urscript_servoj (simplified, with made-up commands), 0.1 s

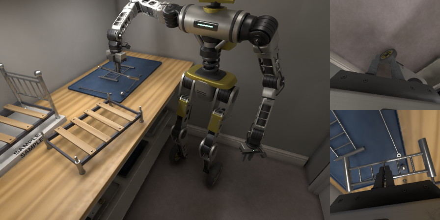R joints 64 104 -87 121 -98 65 12, 274 -453 924, 5 -1 -100, -13 99 -2, 4. L joints -33 18 -2 64 -153 33 -146, 49 350 512, 0 0 -100, 71 -71 0, 30. Torso joints 468. Base. Camera 906 397 1430, -62 -48 -62, -62 79 0
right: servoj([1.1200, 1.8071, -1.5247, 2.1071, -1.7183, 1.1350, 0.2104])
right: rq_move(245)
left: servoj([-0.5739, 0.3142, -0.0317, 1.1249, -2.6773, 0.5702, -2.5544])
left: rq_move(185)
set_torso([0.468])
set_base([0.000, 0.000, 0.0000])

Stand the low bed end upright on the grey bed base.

right: servoj([1.1360, 1.6836, -1.4735, 2.0875, -1.7804, 1.0866, 0.3410])
right: rq_move(255)
set_base([0.000, 0.000, -0.0001])
